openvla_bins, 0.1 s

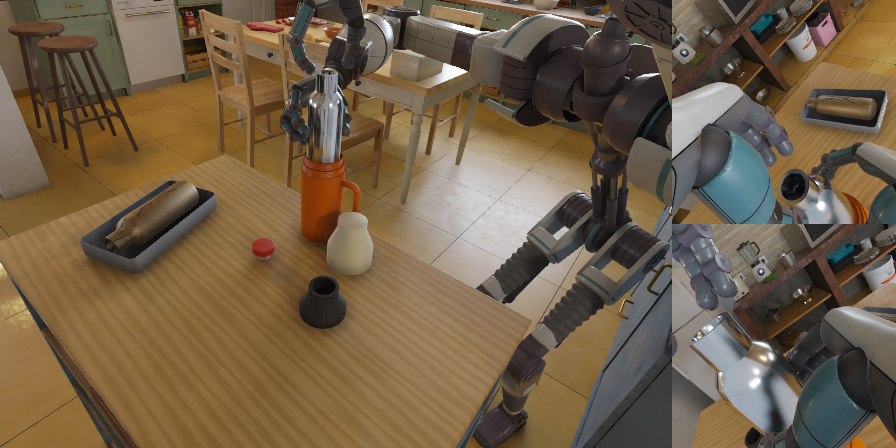R -25 -186 809, 25 87 -43, -95 14 -27, 61, tips 21 16 153, 30 97 154, 7 98 154. L -14 -290 726, -5 80 59, 91 -21 37, 58, tips 21 -19 153, 34 -97 155, 9 -97 154. Base. Camera 581, 5 -80 -60

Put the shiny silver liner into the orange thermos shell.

128 128 128 128 128 128 98 128 128 128 128 128 128 128 128 128 127 134 132 128 128 128 118 128 125 128 128 131 128 128 130 128 128 128 128
